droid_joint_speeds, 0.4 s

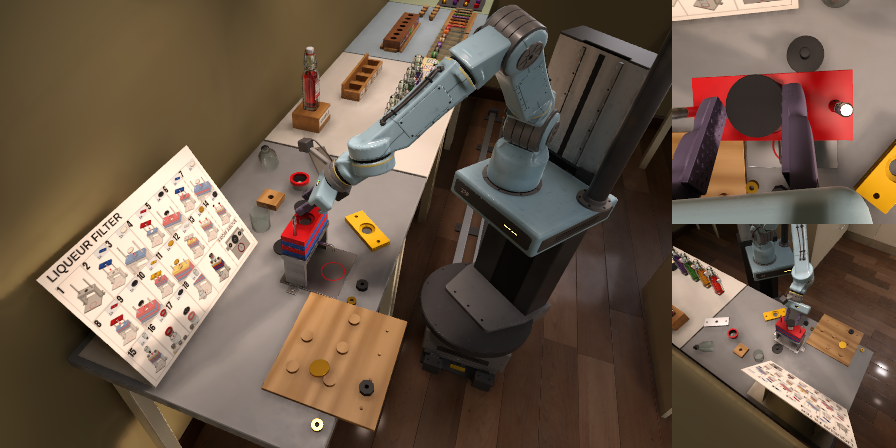R joints -19 38 -21 94 -54 32 -102, 698 -42 1054, 50 -48 -72, -69 -73 1, 40. Torso joints 559. Base. Camera 1024 636 1689, -37 -62 -69, -87 50 1

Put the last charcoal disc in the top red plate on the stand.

[-0.03, 0.10, -0.04, 0.06, -0.03, -0.13, 0.18, 0.31, 0.000, 0.000, 0.000, 0.000]
